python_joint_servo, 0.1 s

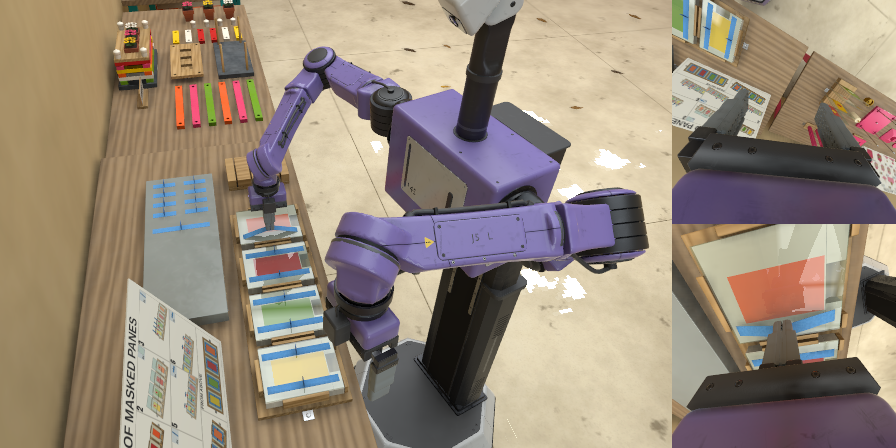R joints 84 90 74 127 -80 -86 -9, 359 -357 37, 0 0 -100, -96 28 0, 1. L joints 155 35 30 76 -3 -117 54, 521 334 423, 0 0 -100, 0 100 0, 94. Torso joints 806. Base. Camera 765 673 1054, -38 -63 -68, -87 49 2
right.servo_j([1.458, 1.570, 1.285, 2.222, -1.388, -1.494, -0.158])
right.gripper.move(0.001)
left.servo_j([2.712, 0.616, 0.531, 1.324, -0.045, -2.042, 0.949])
left.gripper.move(0.094)
torso.move(0.806)
base.move(0.000, 0.000, 0.000)

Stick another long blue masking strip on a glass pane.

right.servo_j([1.438, 1.554, 1.257, 2.202, -1.436, -1.439, -0.172])
right.gripper.move(0.000)
